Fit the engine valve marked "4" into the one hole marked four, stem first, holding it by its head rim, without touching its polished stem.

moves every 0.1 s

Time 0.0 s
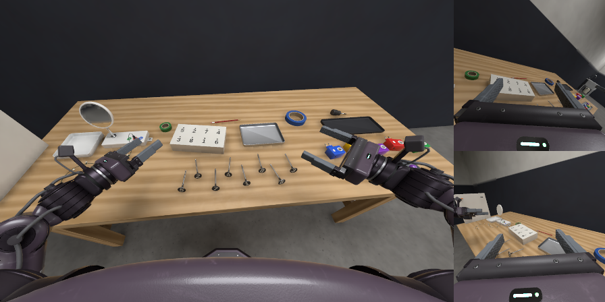C551 R560574323426507567567495574110e601604210 L442582330549507587581461457110e417611204

R500499499 L500499499500500500460
L507501502498501498460
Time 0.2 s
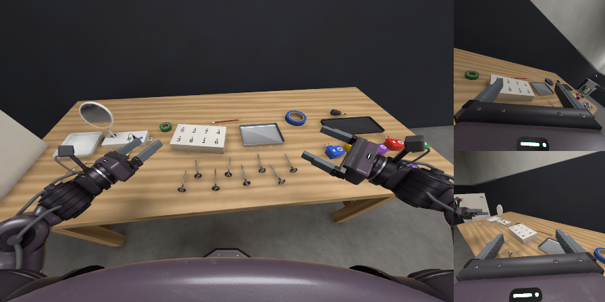C551 R560574323426507567567495574110e602604211 L442582330549507587581461457110e417611204

L519504508495502494460
L531506513493503492500
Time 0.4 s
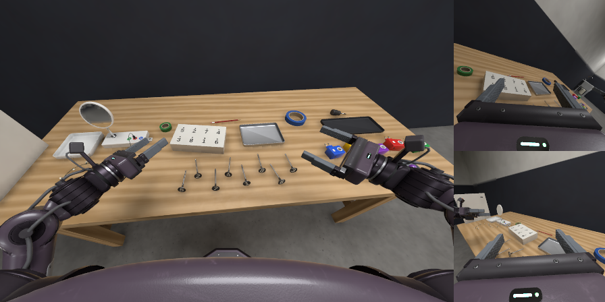C551 R560574323426507567567495574110e602604211 L448584333552508585578454457097e416612206

L541508514490504491460
L547508512488505492460
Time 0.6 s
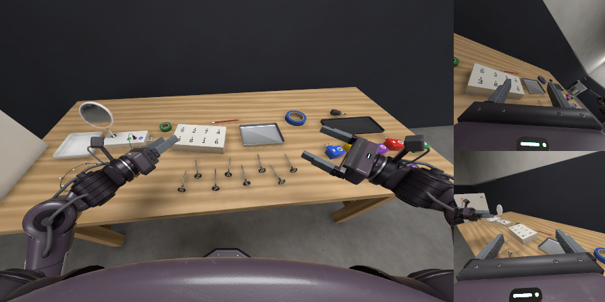C551 R560574323426507567567495574110e602604211 L458586336555512582573446459069e415614212

L549507509488506494500e499510535
L550507505489506495500e502510536
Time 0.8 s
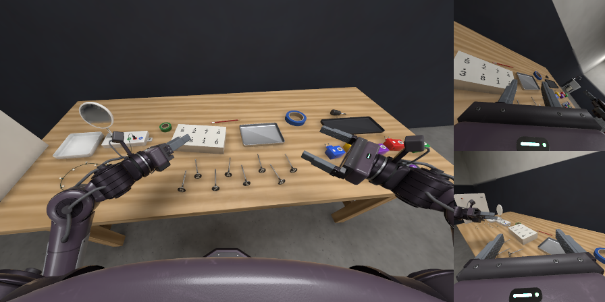C551 R560574323426507567567495574110e602604210 L466587338559515580570440460050e415616220

L551507501489506497500e503508536
L551508497488505500500e505506537
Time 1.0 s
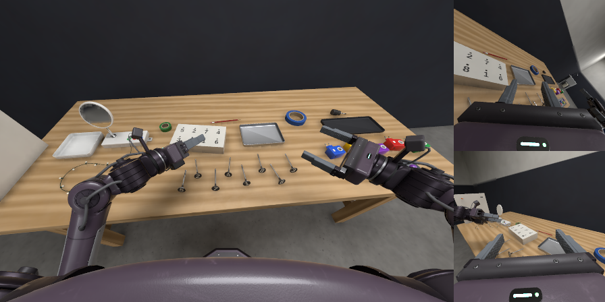C551 R560574323426507567567495574110e601604210 L480589338563522574566434463050e415618228

L550508494488505502500e508505538
L549510490489505504500e511505538
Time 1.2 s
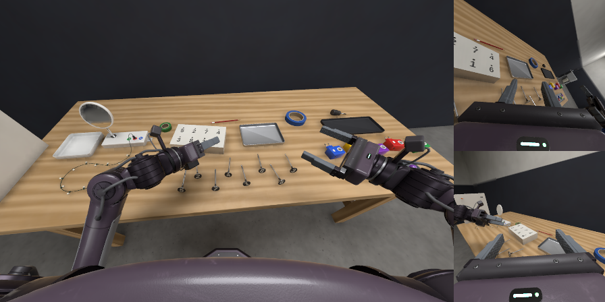C551 R560574323426507567567495574110e601604210 L489591337565528571566433466050e417619236

L548513487490504506500e515504537
L544516484491503509500e518503535
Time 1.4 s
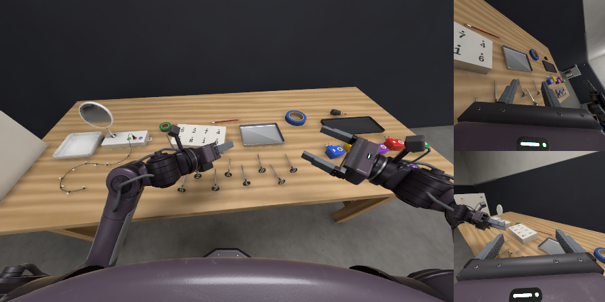C551 R560574323426507567567495574110e601604210 L502595334565539565569434470050e421620244

L541520481492501513500e523501532
L534526480494499516500e521499523
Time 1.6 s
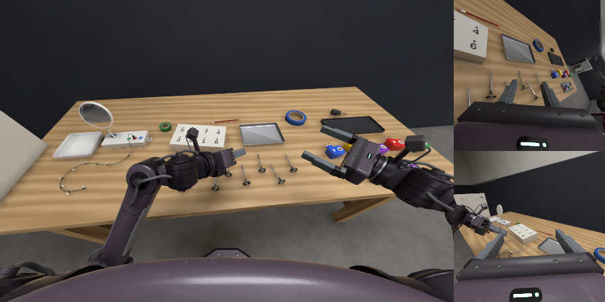C551 R560574323426507567567495574110e601604210 L511600330560549563576441474050e425621251

L526530481497497519500e507496520
L515531484500495520500e479484534
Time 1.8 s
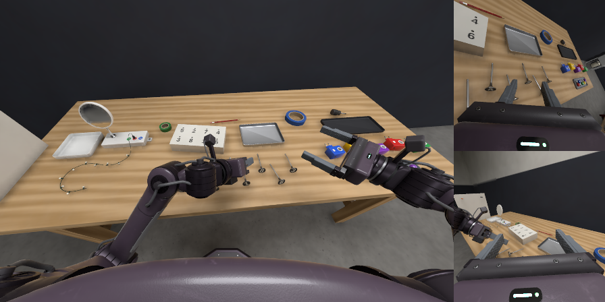C551 R560574323426507567567495574110e601604210 L516605327553557563583449476050e427620255

L502529488504494519500
L492528494506494517500
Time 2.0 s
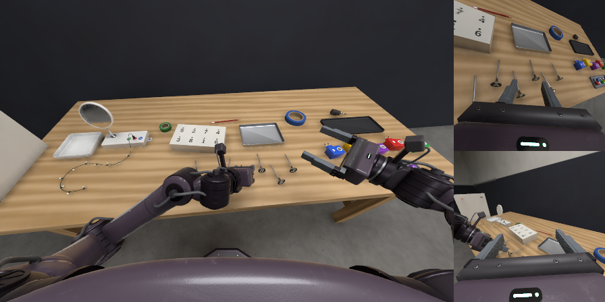C551 R560574323426507567567495574110e601604210 L516613325538563568592466480050e417612267

L485525499508494515500
L483522502509494514500
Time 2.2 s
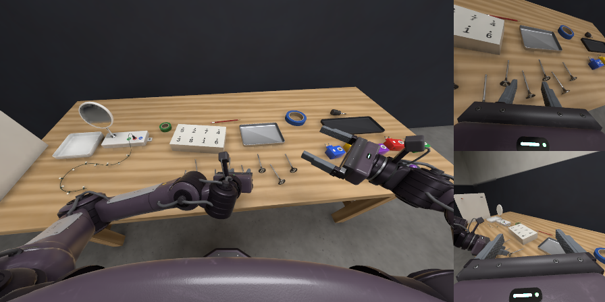C551 R560574323426507567567495574110e601604210 L513618325527561574596478483050e411600280

L480519505510494513500
L478517507511495512500
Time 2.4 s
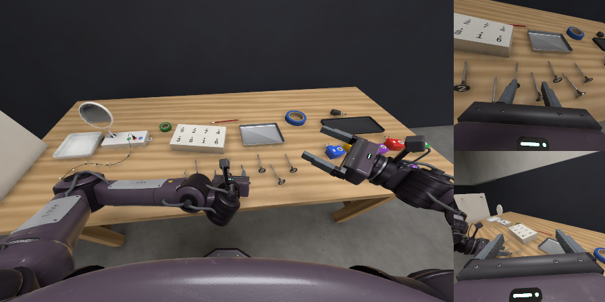C551 R560574323426507567567495574110e601604210 L508622327517557580598489487050e410589290

L479513507511496511500
L483509506508497508500
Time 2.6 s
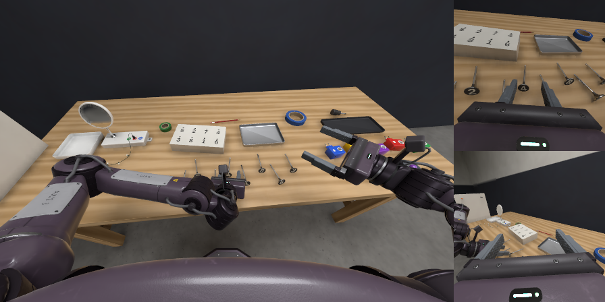C551 R560574323426507567567495574110e601604210 L504625328511551585599497489050e412580297

L489505503505498504500
hold
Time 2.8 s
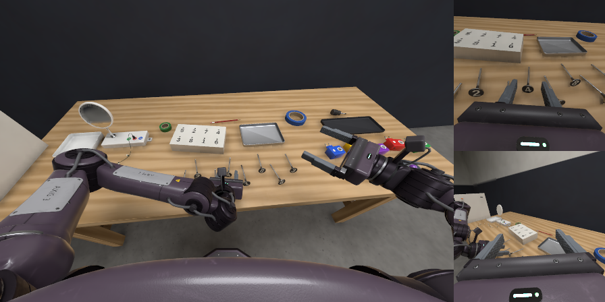C551 R560574323426507567567495574110e601604210 L502626329509549587599500490050e414576299

hold
hold
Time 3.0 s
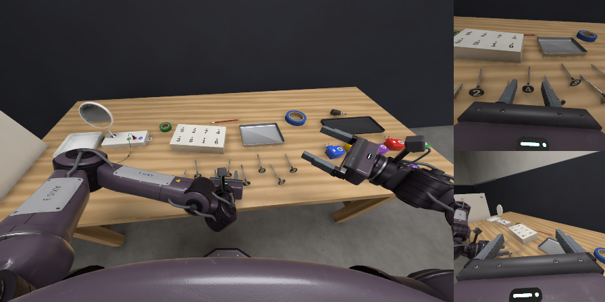C551 R560574323426507567567495574110e601604210 L502626329509549587599500490050e414576299

hold
L499499499
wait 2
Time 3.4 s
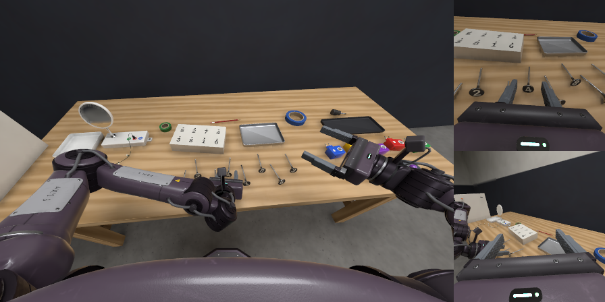C551 R560574323426507567567495574110e601604210 L502626329509549587599500490050e414577299

L499506500
L499514502
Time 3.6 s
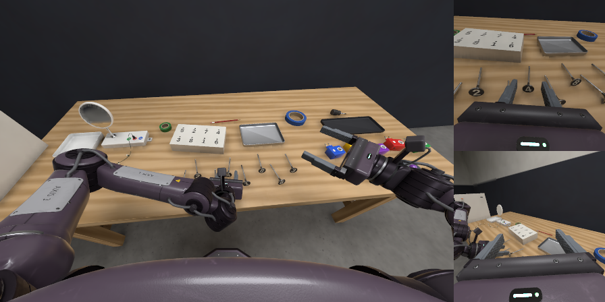C551 R560574323426507567567495574110e601604210 L502627329509549587600500490050e414576300

L499516504
L499516506
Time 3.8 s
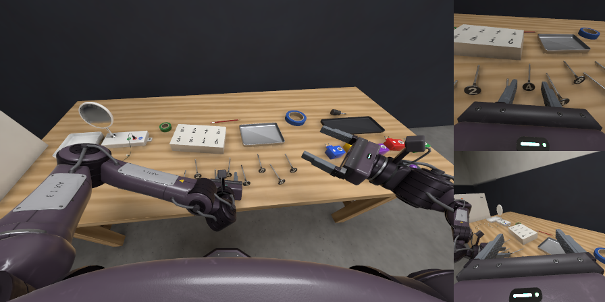C551 R560574323426507567567495574110e601604210 L502631330509549587599500490050e417573302

L500514506499500500500
L500511506
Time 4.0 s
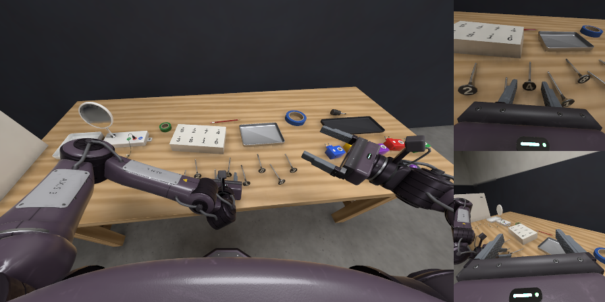C551 R560574323426507567567495574110e601604210 L502634332509549587600500490050e419572303

L500507504
L500505503
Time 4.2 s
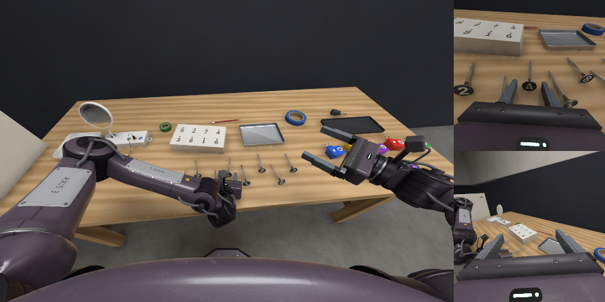C551 R560574323426507567567495574110e601604210 L502636333509549586599500490050e420571304

hold
hold
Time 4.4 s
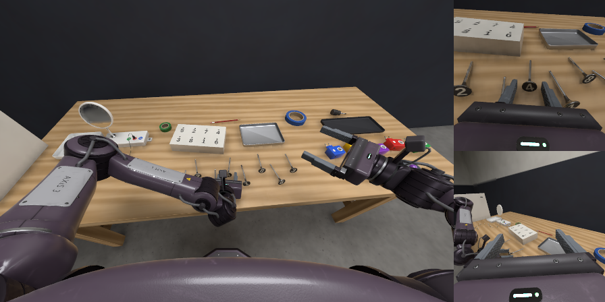C551 R560574323426507567567495574110e601604210 L502637334509550586600500490050e421570304

L499499499500500500460
L499499499500500500460
L499500499500500500460
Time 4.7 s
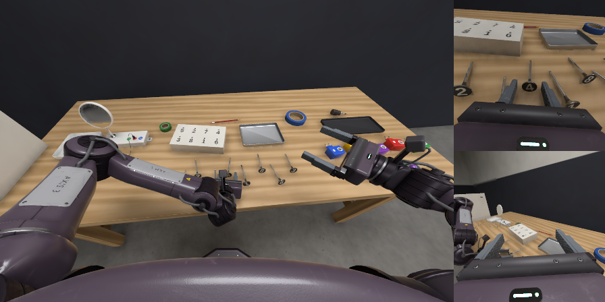C551 R560574323426507567567495574110e601604210 L502637334509550586600500490050e420571304

L499500499500500500460
L499499499500500500466
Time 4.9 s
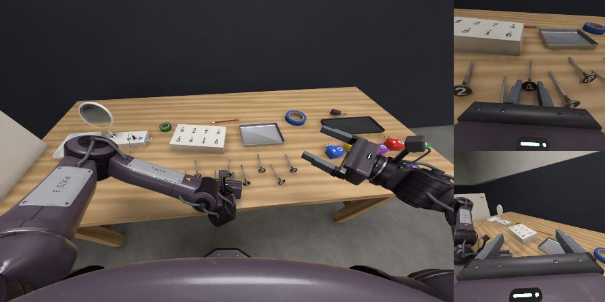C551 R560574323426507567567495574110e601604210 L502637334509550586600500490031e420571304

hold
L499498499
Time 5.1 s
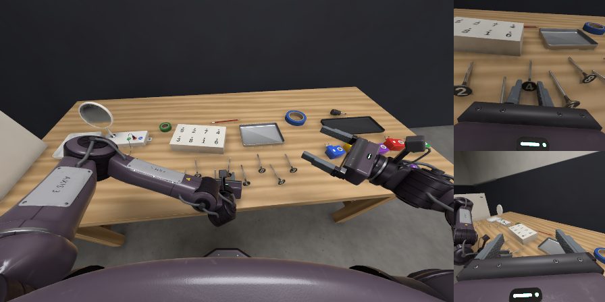C551 R560574323426507567567495574110e601604210 L502637334508550586600500490031e420571304

L499493499
L499486500
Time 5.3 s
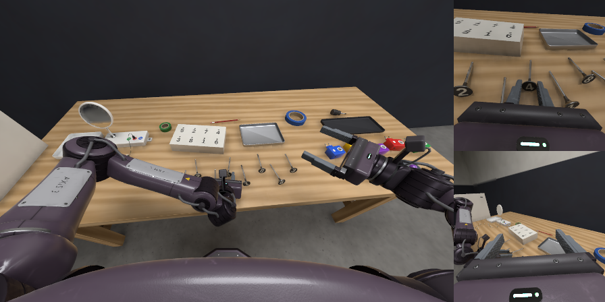C551 R560574323426507567567495574110e601604210 L502636334509550586599500490031e419571303

L499476501
L499468502
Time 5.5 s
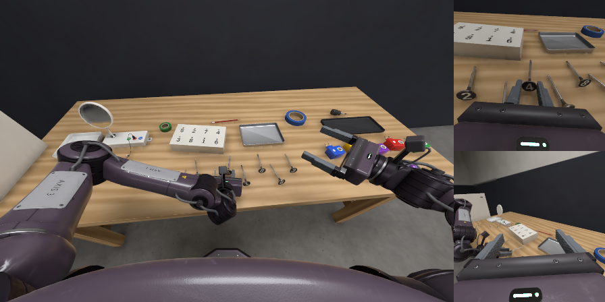C551 R560574323426507567567495574110e601604210 L502631334509550586599500490031e416574301

L499468503
L499473504
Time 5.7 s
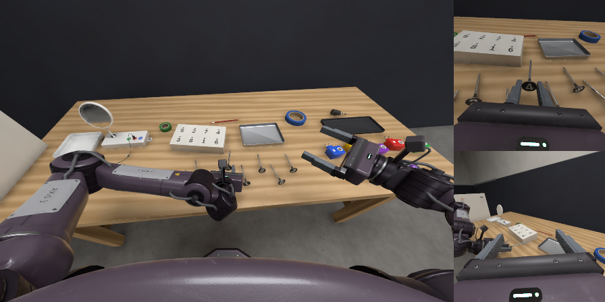C551 R560574323426507567567495574110e601604210 L502624335508550586600500490031e412579297

L499484502
hold
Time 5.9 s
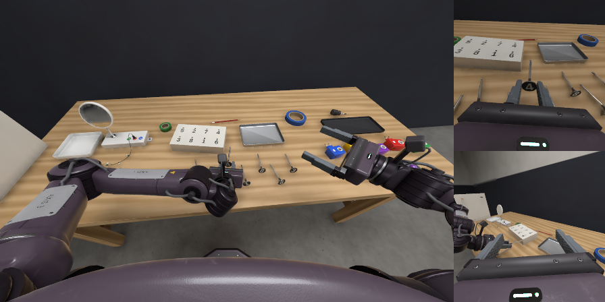C551 R560574323426507567567495574110e601604210 L502620336508550586600500490031e411581295

hold
hold
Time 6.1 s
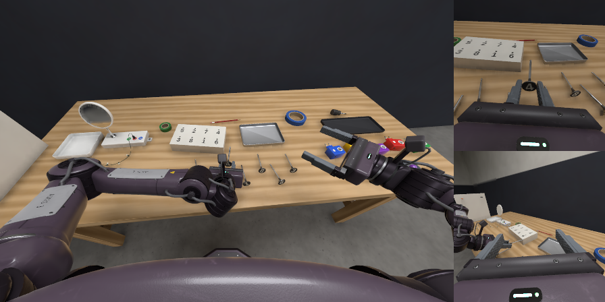C551 R560574323426507567567495574110e601604210 L502620336508550586600500490031e411581295

L498496503499495495500
L497492507498489490500
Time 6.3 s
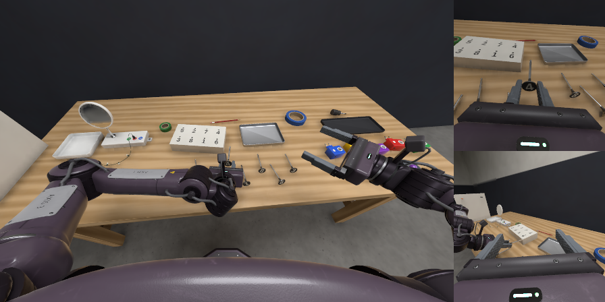C551 R560574323426507567567495574110e601604210 L502619336507550586600497493031e411582294

L496490511497484486500
L496488514496481484500
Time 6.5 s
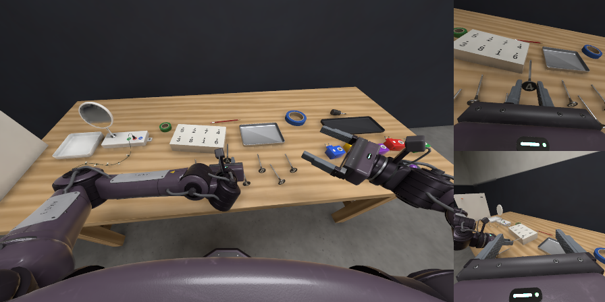C551 R560574323426507567567495574110e601604210 L501617339502552585599487506031e412588291

L495488515495480483500
L495487515496480482500
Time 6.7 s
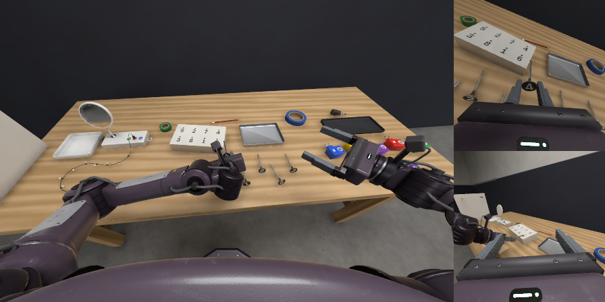C551 R560574323426507567567495574110e601604210 L500615343496556583594475522031e415596287

L495487516496480483500
L494487517496480483500
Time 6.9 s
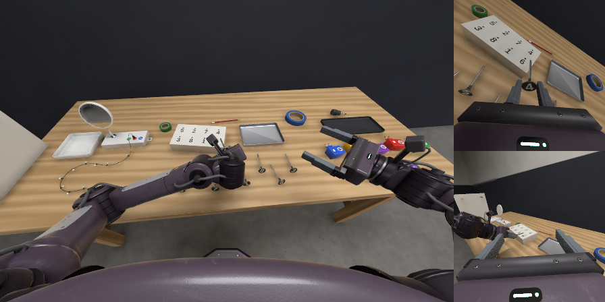C551 R560574323426507567567495574110e601604210 L499612346491560580585464537031e419600285

L495488518496480483500
L495488518496480483500
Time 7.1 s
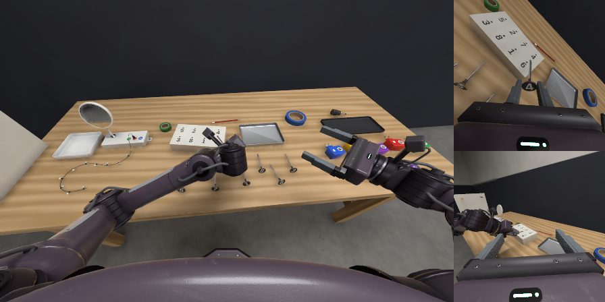C551 R560574323426507567567495574110e601604210 L498609351487564576573454551031e424603284

L495488518496479482500
L495488519496480482500
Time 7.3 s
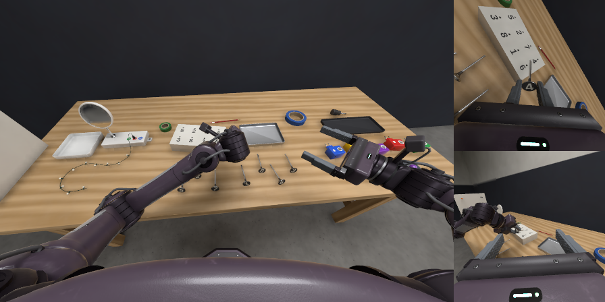C551 R560574323426507567567495574110e601604210 L497608354485567572561449560031e429605284

L495488519496480483500
L494489519496480483500
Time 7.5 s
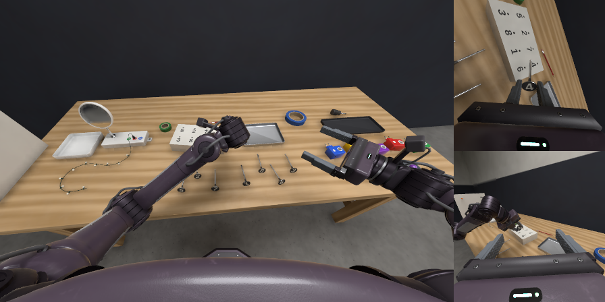C551 R560574323426507567567495574110e601604210 L496605359483573566539443573031e434605285

L495490520496480483500
L495491520495480483500
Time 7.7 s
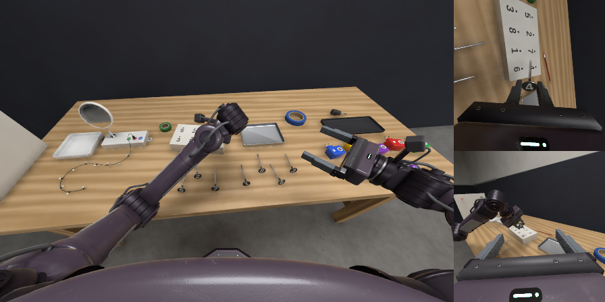C551 R560574323426507567567495574110e601604210 L495603363483577562524442578031e439605286

L495491520495480483500
L495492519496480483500
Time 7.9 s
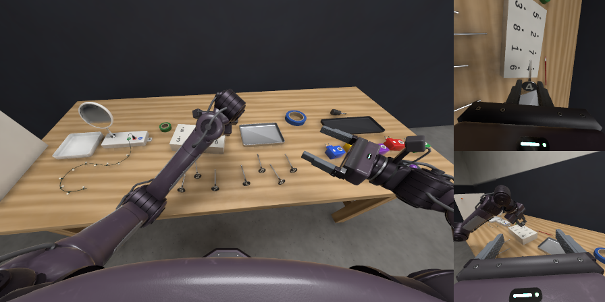C551 R560574323426507567567495574110e601604210 L494601369485583554498445583031e445603288

L495492519496480483500
L495494519496480482500
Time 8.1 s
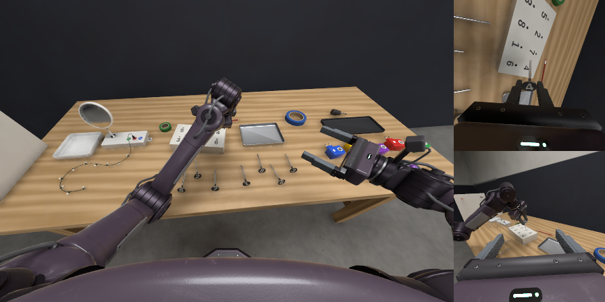C551 R560574323426507567567495574110e601604210 L493599373488586549478449583031e449601290

L496495519496480482500
L496496519496480483500
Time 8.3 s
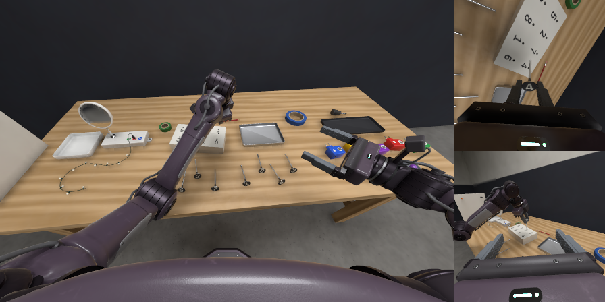C551 R560574323426507567567495574110e601604210 L493599377492589546463455581031e452599292

L496498518496480483500
L496500517496480483500
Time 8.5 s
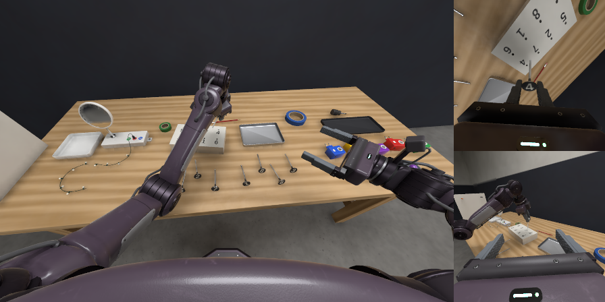C551 R560574323426507567567495574110e601604210 L492598382499591541441467573031e456597293

L496502516496480483500
L496504514496480483500e511488507
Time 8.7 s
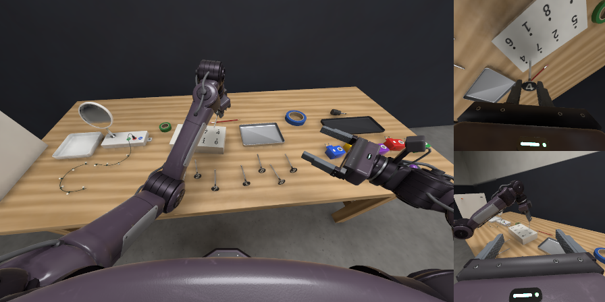C551 R560574323426507567567495574110e601604210 L491599386505593538426478564031e459595294

L497504511496482485500
L498505508497486488500
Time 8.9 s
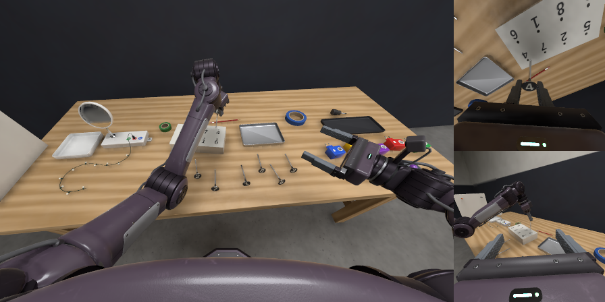C551 R560574323426507567567495574110e601604210 L491600389510593536418487555031e461592295

L498504506498489491500
L498503503498492493500
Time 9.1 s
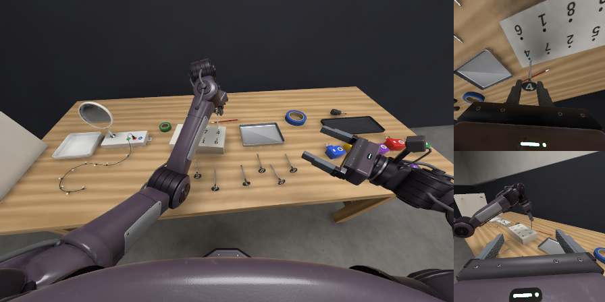C551 R560574323426507567567495574110e601604209 L490601391515593535411497545031e462591295

L499501501499496496500
hold
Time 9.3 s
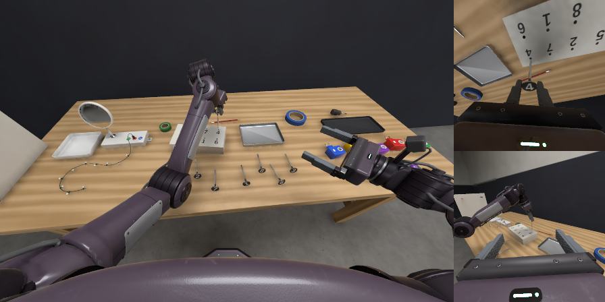C551 R560574323426507567567495574110e601604210 L490602391517592534409501542031e463591295

hold
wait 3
L498499498
